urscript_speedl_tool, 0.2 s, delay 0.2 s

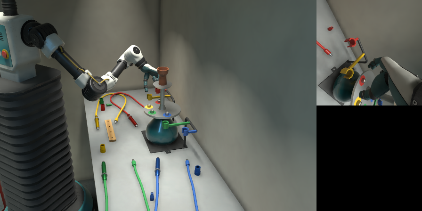R -14 675 1567, 13 84 -52, 92 9 38, 78, tips 15 1 124, 23 92 125, 6 96 125, -10 40 66, -21 39 60. Base. Camera 922, 0 44 90, 100 -1 0

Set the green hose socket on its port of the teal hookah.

speedl(in_tool([0.182, -0.035, -0.092, 0.05, 0.38, -0.70]), a=5)
rq_move(128)
set_thumb([0.000, 0.000, -0.001])
set_index([0.000, 0.001, 0.000])
set_middle([0.000, -0.033, 0.000])
set_ring([0.000, 0.000, 0.000])
set_little([0.000, 0.000, 0.000])
set_base([0.000, 0.000, 0.00])
